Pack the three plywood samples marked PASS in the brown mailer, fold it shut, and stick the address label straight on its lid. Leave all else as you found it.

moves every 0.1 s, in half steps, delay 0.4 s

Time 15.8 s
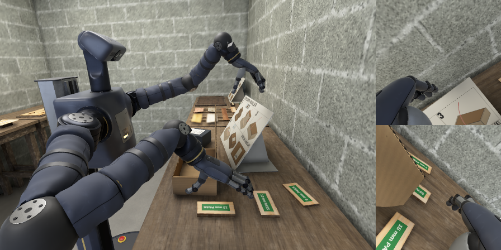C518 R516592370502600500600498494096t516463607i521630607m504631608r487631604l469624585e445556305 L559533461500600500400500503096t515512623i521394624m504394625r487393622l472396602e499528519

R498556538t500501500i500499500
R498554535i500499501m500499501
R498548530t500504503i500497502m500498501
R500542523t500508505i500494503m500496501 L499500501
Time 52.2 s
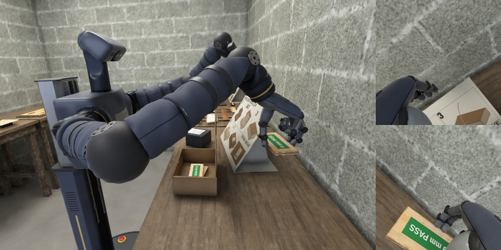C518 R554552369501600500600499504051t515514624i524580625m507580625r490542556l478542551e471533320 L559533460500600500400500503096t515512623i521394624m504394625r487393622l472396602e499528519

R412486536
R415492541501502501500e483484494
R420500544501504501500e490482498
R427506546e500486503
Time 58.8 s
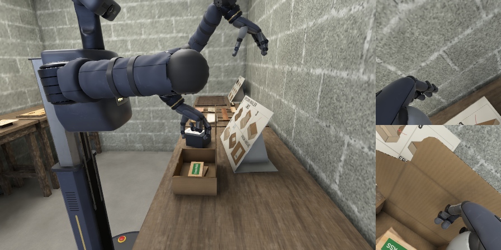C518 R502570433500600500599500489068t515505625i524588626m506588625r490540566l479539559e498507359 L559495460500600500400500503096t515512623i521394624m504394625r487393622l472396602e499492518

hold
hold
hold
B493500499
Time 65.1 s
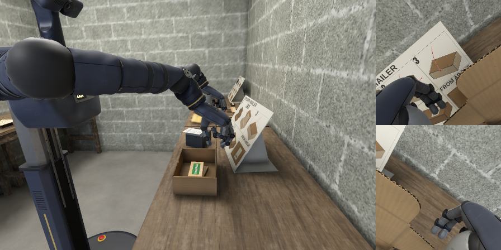C518 R517563394499600505599502489026t515527624i524567626m506567625r490540567l478539560e443502331 L527563474498600496401498512025t515473624i524432625m506433625r490460566l479461559e455527543

Rt500504500i500494500m500495500 Lt500495500i500505500m500505500
R499500501t500506500i500493500m500495500 Lt500495500i500505500m500505500
Rt500506500m500495500 Lt500495500i500505500m501505500
Rt500506500m500495500 Lt500495500i500506500m500505500
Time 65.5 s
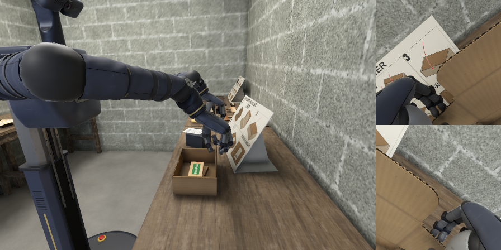C518 R518569396499600505599502488016t515530624i524561626m506562625r490540567l478539560e445503333 L526569472498600496401498512015t515468625i524438625m506438625r490460566l479461559e455529541

Rt500506500m500496500 Lt500497499i500502499m500502499
Rt500508497i499493498m500497498r500500499l500500499 Lt501489496i499504498m499505497r500499498l500500499
Rt501516494i497489496m500494496r500500497l500500497 Lt502481492i498507496m499508495r500500497l500500497
Rt502522490i496486494m499491494l501500497 Lt502479491i497509496m499509494r500500497
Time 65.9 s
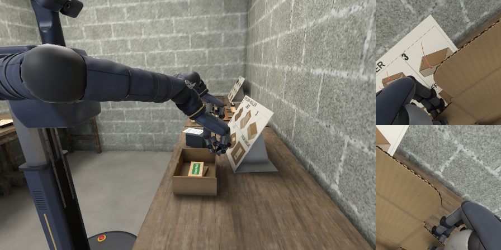C518 R518570396499600505599502488003t515536625i524553626m506555626r490540567l478539560e445504333 L526570471498600495401498512002t515462625i524445626m506445626r490460566l479461559e455530541

Rr500500497 Li497510496m500510494r500500497l501499497
R500500500500502500500t502522490i496486494m499490495r500500497l501501498 L500498500500496500500r500500497
R497498500500506500500t502522491r500500497l501500498 L497498500500492500500r500500497l501499498
R496498501500512500500m499491496r500500497l500500498 L494500500499488501500r500500497l500500498
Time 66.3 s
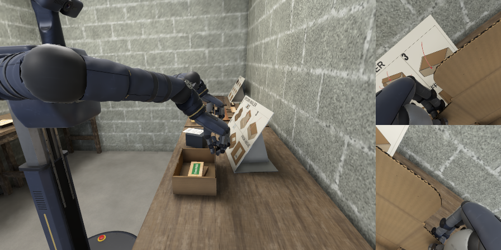C518 R518570396499600505599502488000t515538625i524552626m506552625r490540565l478539559e445504333 L526570471498600495401498512000t515460624i524447625m506447625r490460564l479461558e455530541

R493500501500520500500r500500497l500500498 L494500500499480501500
R491500503499528501500 L492500500501472501500r500499498l500500498
R489498503500534503500t503523491r500501497l500501498 L489498500501466501500
R489500503501536501500 L489498497499464501500
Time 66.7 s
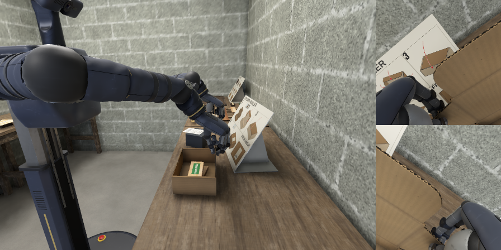C518 R518570396499600505599502486000t515539624i524551626m506552625r490540562l479540555e446504333 L526570471498600495400499509000t515460624i523447625m507447625r490460560l479460555e455530541

R490500504501536501500t504523491i496489496m501490495l500501498 L489500497499464501500i499508497m498512495r499499499l500499499
R490500507501538504500 L489500497500462503500
R489500508503538506500t506523491m500489494r500501499l500501499 L489498494499462504500e516500473
R489498511504536504500 L489498491497464506500t504480492i499506498m498514493r500499499l500499499e517498472
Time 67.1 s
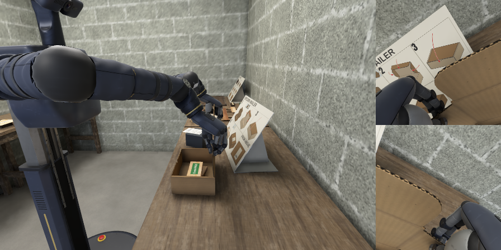C518 R516570397499600505594503466000t514538624i524550625m505552625r490540558l479540553e448504336 L524570471498600495401498489000t515460624i523448625m508446625r490459558l479460552e456531538

R490498513504536504500m497487493r499502499 L487498490496464507500
R490500513506536506500 L486500489494464508500
R490500515508536506500 L486500486494464508500t506480492i498506497m495515492r500499499
R490500515511534506500e511502520 L487500484491466508500
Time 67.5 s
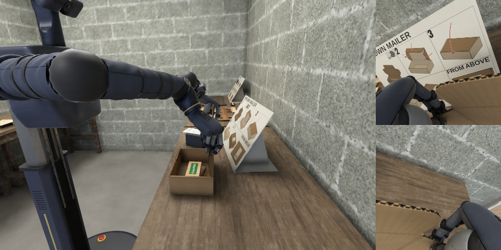C518 R514570397499600507581505441000t513539624i522549625m508554626r490541557l478542551e451505341 L522570471498600493408496461000t513460624i523449625m508445626r490458557l478459551e458532534

R490500515514534506500t509523491m502488494 L487500484489466508500e507506476
R491502517514534506500 L487502487487466510500t509479491m504511494e506500483
R490502518516532504500 L486504486486468508500e504504484
R487504521518530502500 L483506486483470505500t507479491i498509496m502509495
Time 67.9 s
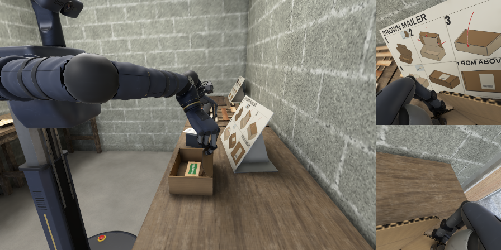C518 R511570399498599511561510421000t512539624i522550626m503553625r490543556l478542551e454507346 L520570470496599489423490437000t513459624i524448625m507445626r490457556l478458551e461534528

R484508521520530497500 L478508483479472501500
R480512522520526489500t505523490i497486494m499491495 L473512481479476496500
R474518522517518480500 L469518483479482487500i497513495
R470524521513510476500 L465524487482490479500t503480492i497512496
